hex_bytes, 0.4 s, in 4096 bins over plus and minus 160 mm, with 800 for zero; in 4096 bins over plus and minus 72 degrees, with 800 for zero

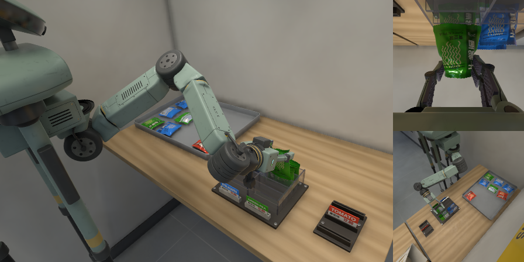R 178 460 584, 63 44 64, -72 0 70, 57. Base. Camera 1438, -7 53 85, 99 12 0

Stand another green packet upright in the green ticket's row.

81A8028148048047F8877800800800
